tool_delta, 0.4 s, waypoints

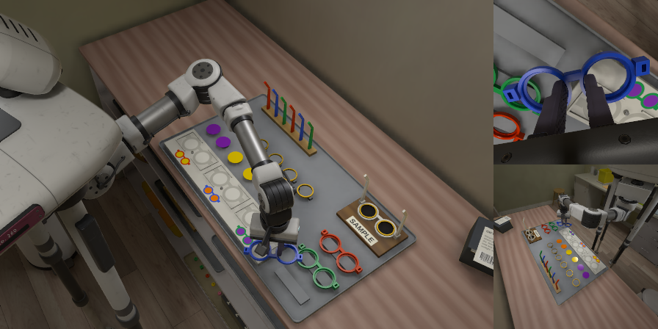R 56 1062 621, 1 100 0, -99 1 16, 21. Base. Camera 1134, -1 76 65, 100 1 0

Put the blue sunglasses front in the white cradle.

R442543500499500429498
